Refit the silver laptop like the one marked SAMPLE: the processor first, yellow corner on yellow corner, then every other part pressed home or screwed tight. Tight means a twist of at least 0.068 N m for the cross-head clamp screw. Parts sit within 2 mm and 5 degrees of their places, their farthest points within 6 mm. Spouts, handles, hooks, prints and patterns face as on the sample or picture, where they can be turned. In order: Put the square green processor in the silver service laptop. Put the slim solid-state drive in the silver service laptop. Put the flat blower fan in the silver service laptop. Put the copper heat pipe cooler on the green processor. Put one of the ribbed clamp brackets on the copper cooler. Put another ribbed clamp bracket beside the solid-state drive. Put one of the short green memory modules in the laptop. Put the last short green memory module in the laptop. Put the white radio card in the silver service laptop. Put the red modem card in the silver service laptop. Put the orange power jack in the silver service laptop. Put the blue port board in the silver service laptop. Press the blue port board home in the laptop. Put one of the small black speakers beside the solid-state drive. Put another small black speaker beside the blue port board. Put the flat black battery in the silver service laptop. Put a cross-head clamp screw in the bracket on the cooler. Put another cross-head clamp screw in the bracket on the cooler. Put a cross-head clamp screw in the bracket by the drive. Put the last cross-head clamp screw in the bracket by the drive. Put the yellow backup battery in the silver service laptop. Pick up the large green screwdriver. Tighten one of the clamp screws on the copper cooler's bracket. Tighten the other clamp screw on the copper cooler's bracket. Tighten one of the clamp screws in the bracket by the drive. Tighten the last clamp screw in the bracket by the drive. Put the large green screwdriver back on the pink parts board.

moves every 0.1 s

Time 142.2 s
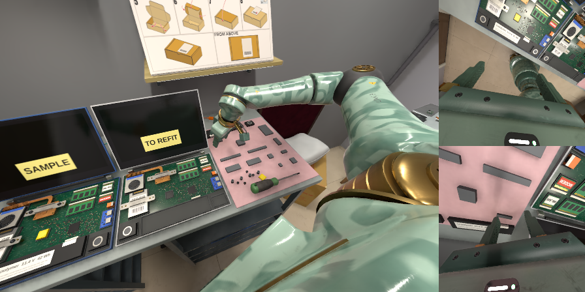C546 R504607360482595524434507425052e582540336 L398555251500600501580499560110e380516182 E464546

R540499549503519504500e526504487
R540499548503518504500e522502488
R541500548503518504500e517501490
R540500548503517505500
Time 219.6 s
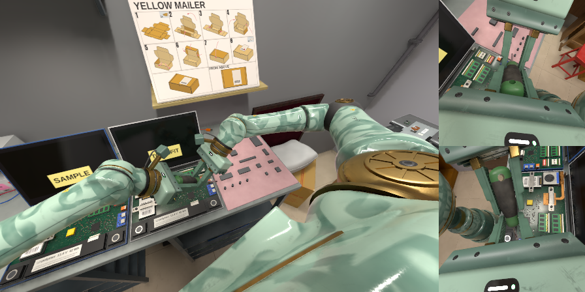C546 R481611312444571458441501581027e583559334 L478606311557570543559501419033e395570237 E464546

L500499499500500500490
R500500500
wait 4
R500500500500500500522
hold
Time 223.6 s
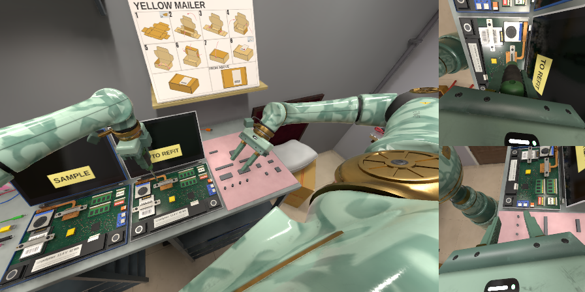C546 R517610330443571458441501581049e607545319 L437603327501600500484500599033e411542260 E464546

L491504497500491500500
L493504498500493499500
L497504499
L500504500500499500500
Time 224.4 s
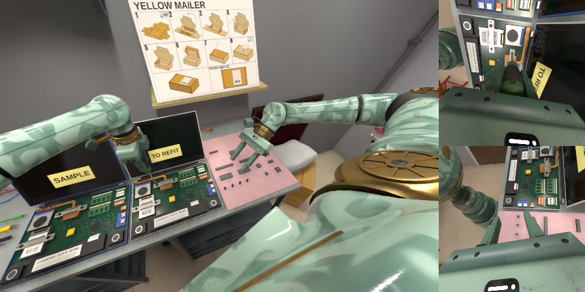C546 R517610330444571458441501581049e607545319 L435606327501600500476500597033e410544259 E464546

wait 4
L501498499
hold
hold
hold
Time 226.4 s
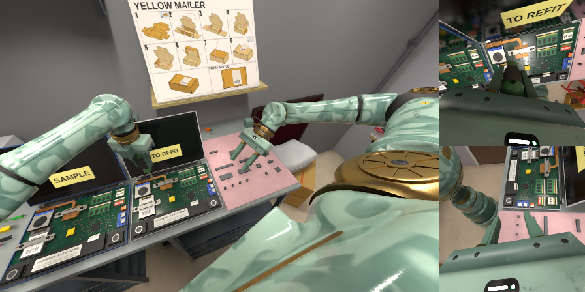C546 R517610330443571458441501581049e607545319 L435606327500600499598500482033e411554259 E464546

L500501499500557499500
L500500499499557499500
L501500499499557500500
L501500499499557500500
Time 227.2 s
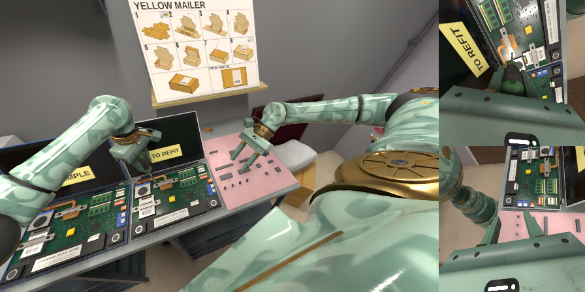C546 R517610330444571458441501581049e607545319 L435606327500600501466501406033e414562258 E464546

L500500499499558500500
L500500499499558500500
L500500499500557499500
L500500499500557499500
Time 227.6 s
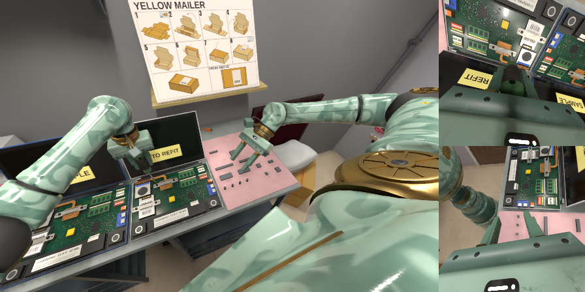C546 R517610330443571458441501581049e607545319 L435606327501600501406501466033e415565258 E464546

L501500499500558500500
L501499500500557500500e508509501
L500499500500558499500
L500500500500553499500
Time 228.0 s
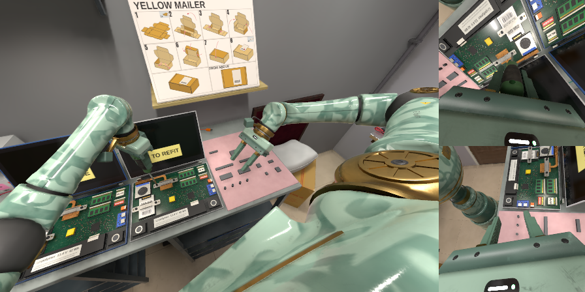C546 R517610330444571458441501581049e607545319 L434606327501600500413501550033e418569258 E464546

L500500499500533499500
hold
R500500500 L501500499500502499500
hold
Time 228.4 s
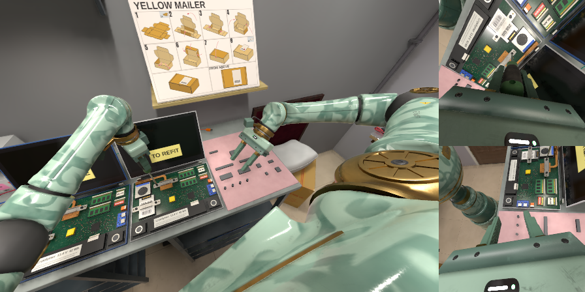C546 R517610330444571458441501581049e607545319 L435606327501600500425500566033e419569258 E464546

L501500500
hold
hold
L500496499
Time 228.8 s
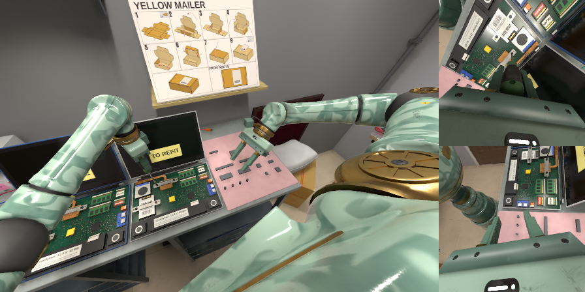C546 R517610330444571458441501581049e607545319 L435606327501600500425501566033e419569258 E464546

L500493499500497500500
L499494500500477500500
L500498500500455500500
L500499499500445501500
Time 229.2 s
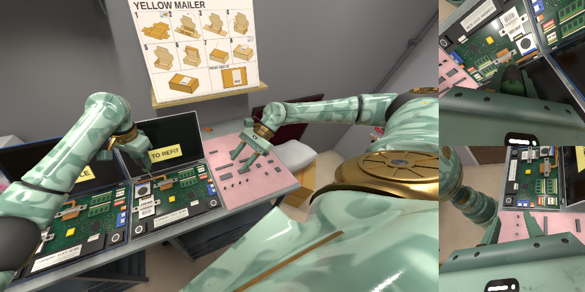C546 R517610330443571458441501581049e607545319 L435604327501600500404501526033e417567258 E464546

L500499499500443501500
L500499499500443500500
L500499500500443500500
L500499500500442501500
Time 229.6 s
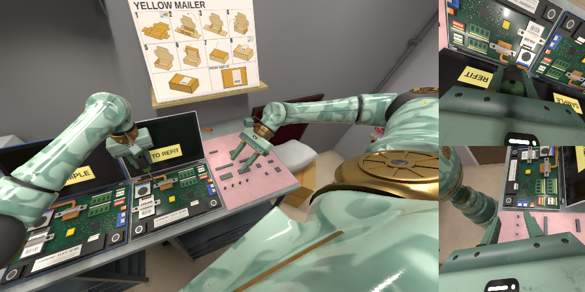C546 R517610330444571458441501581049e607545319 L435604327500600501418501443033e414563258 E464546

L500499500500443501500e498494500
L500499499500443500500
L500499499500443500500
L499499500500442501500
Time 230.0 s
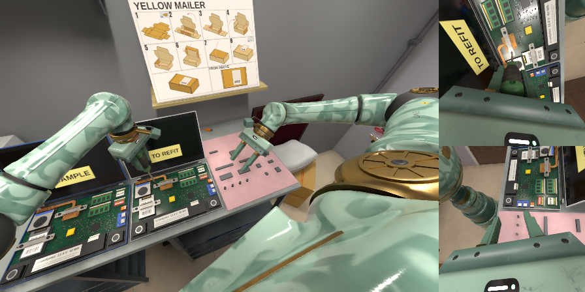C546 R517610330444571458441501581049e607545319 L435604327500600500490500400033e413560258 E464546

L500500500500442500500
L500499499500443500500
L500499499500443500500
L500499499500442501500
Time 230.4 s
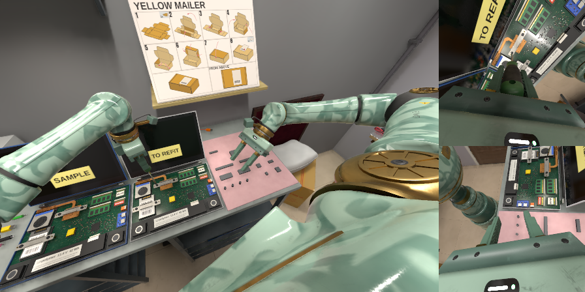C546 R517610330444571458441501581049e607545319 L434605327499600500570500429033e412556258 E464546

L500499499500442500500
L500499500500443500500
L500499500500443500500
L500499499500443500500
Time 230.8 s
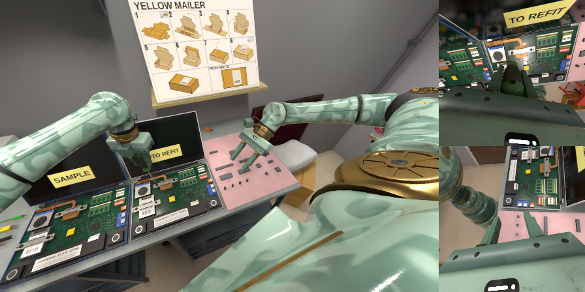C546 R517610330444571458441501581049e607545319 L434605327500600499600500508033e411551259 E464546

L500499499500443500500
L501499499500443501500
L501499500500446501500
L500503500500467500500
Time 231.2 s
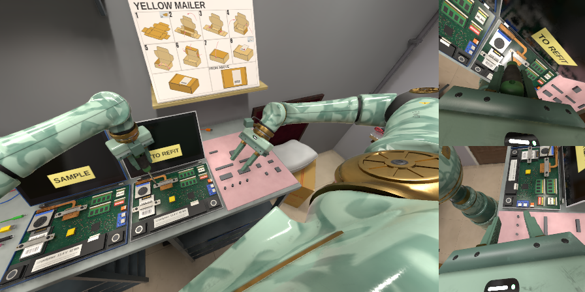C546 R517610330443571458441501581049e607545319 L434605327500600499564501577033e410546259 E464546

L500506499500493499500
L500505499500522500500
L500502499500545500500
L500501499500556499500
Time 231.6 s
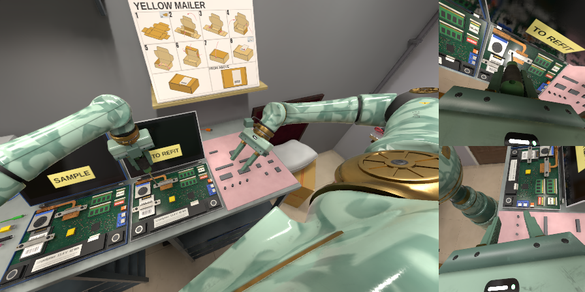C546 R517610330443571458441501581049e607545319 L434606327500600500589500545033e410549259 E464546

L500501499499558499500
L500501499499558500500
L500501499500558500500
L500501499499558500500
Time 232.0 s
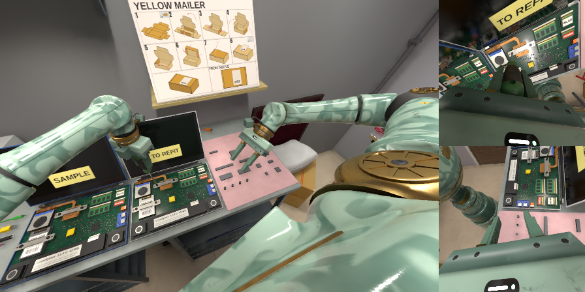C546 R517610330443571458441501581049e607545319 L434606327500600500592500460033e411554258 E464546

L500500499499558500500
L500500499499557500500
L500500499499557499500
L500500499500557499500
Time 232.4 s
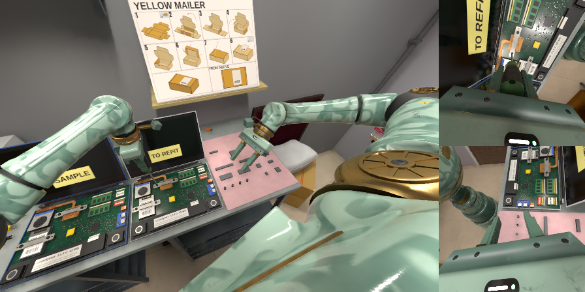C546 R517610330444571458441501581049e607545319 L434606327500600500529500404033e412558258 E464546

L500500499500557500500
L500500499500557500500
L500500499499557500500
L500500499499557500500
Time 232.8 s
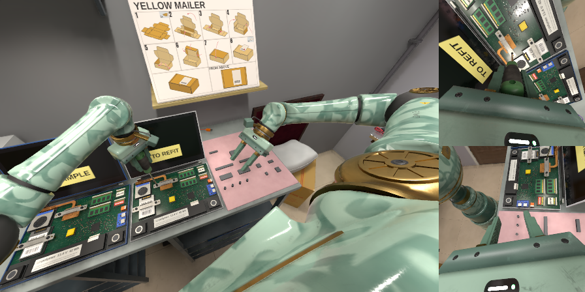C546 R517610330443571458441501581049e607545319 L434606327500600501445501416033e413562258 E464546

L500500499500557500500
L500500499500557500500
L500500499500558500500
L499499499500557500500
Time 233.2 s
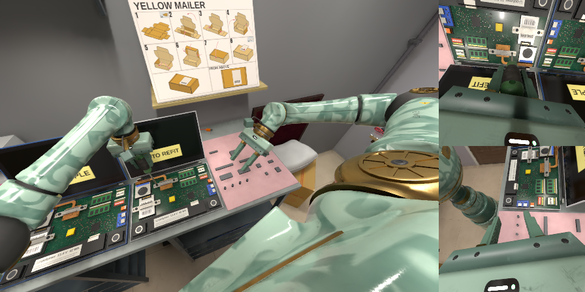C546 R517610330443571458441501581049e607545319 L434606327501600501401501488033e415565257 E464546

L499499499500557500500
L500499499500558500500
L500500499500553500500e508508501
L500500500499533500500
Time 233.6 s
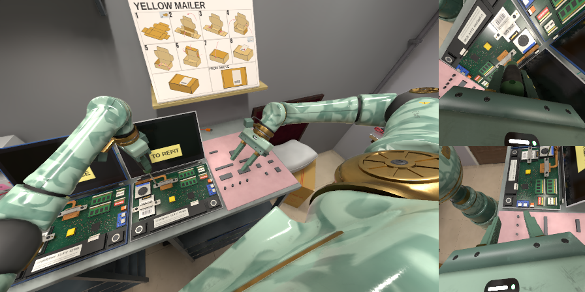C546 R517610330443571458441501581049e607545319 L434607327501600501422501563033e417568257 E464546

hold
hold
L500499499500500500500
hold
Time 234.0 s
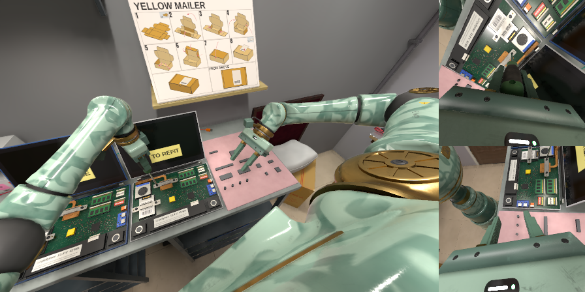C546 R517610330444571458441501581049e607545319 L434607327501600500425501566033e418569258 E464546

hold
L500496499500501500500
L500493499500498500500
L500494500500477501500
L500498500500454501500
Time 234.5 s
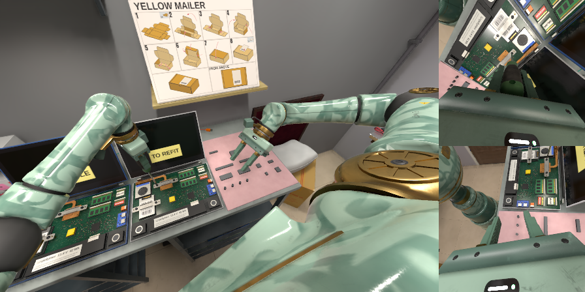C546 R517610330444571458441501581049e607545319 L434605327501600500416501555033e417567258 E464546

L500499500500445500500
L500499499500443500500
L500499499500443500500
L500499500500443500500
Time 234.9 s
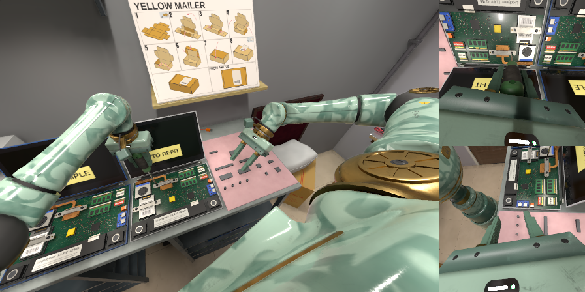C546 R517610330444571458441501581049e607545319 L434605327501600501404501473033e415564258 E464546

L500499500500442501500
L500499499500443501500
L500499499500443500500
L501499500500443500500
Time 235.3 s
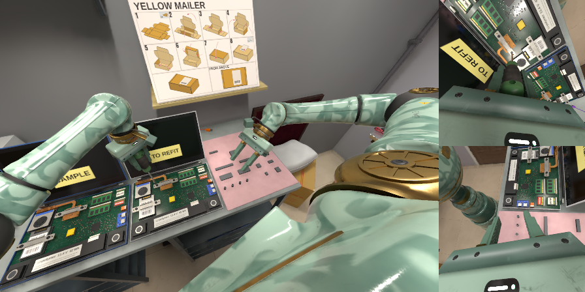C546 R517610330443571458441501581049e607545319 L434605327500600500459500409033e413560258 E464546

L500499500500443501500
L500499499500442501500
L500499499500443500500
L500499499500442500500
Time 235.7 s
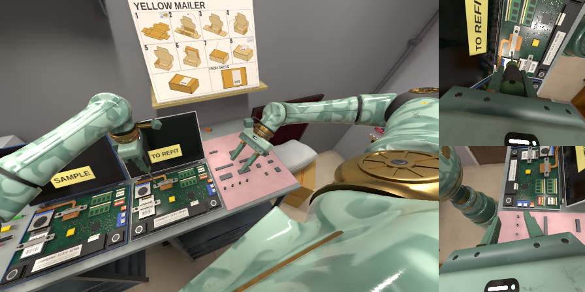C546 R517610330443571458441501581049e607545319 L434605327499600500544500410033e411555258 E464546

L500499499500443500500
L500500499500443500500
L500499500500443500500
L500499500500443501500
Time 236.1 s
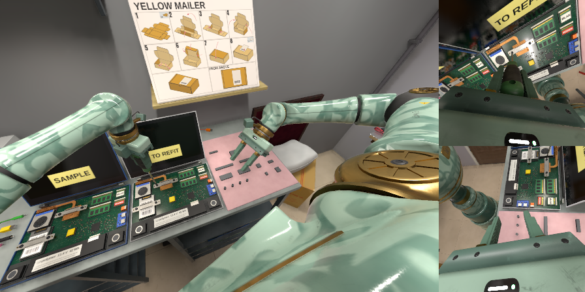C546 R517610330444571458441501581049e607545319 L434605327500600499597500476033e411551259 E464546

L501499499500443501500
L500499499500443500500
L500499499500443500500
L500499499500446500500
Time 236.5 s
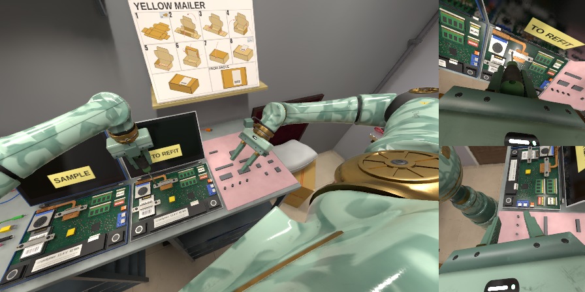C546 R517610330444571458441501581049e607545319 L434605327500600499581500558033e410546259 E464546

L501503500500466500500
L500506500500492500500
L500505499500523500500
L500501499500546500500
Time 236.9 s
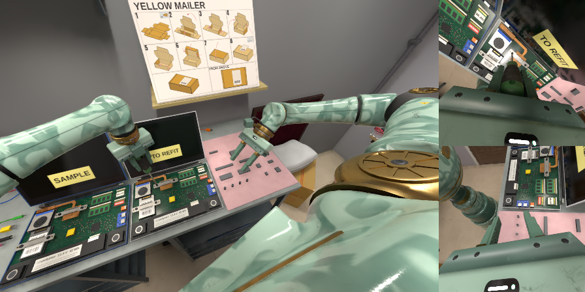C546 R517610330444571458441501581049e607545319 L434607327501600499572500570033e410546259 E464546

L500500499500556500500
L500500499500558500500
L500500499500557499500
L500500500499557499500
